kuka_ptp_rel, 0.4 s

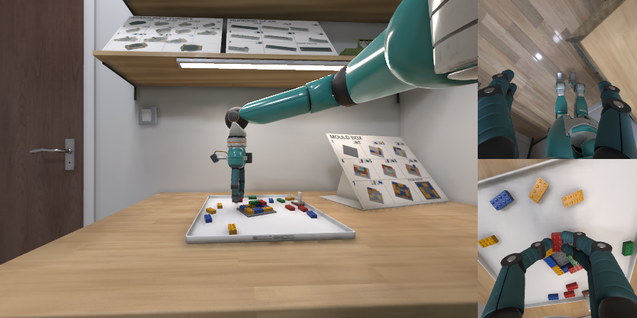R joints 110 94 -89 99 101 -79 81, 501 -409 49, 1 -1 -100, 61 -79 1, 12, tips 0 -16 145, 12 13 146, -12 13 146. L joints 138 69 -85 103 -63 95 -26, 470 156 219, 0 0 -100, 0 -100 0, 126, tips 0 75 145, 12 -74 147, -12 -74 147. Torso joints 385. Base. Head -46 0. Camera 158 -64 162, 70 -72 0, -72 -70 0

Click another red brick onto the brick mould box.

R: PTP_REL {A1 -1.63, A2 2.25, A3 0.86, A4 -0.75, A5 0.47, A6 0.49, A7 -29.11}
R: GRIP(0.0)
L: PTP_REL {A1 0.05, A2 0.02, A3 0.02, A4 -0.02, A5 0.02, A6 0.04, A7 -0.01}
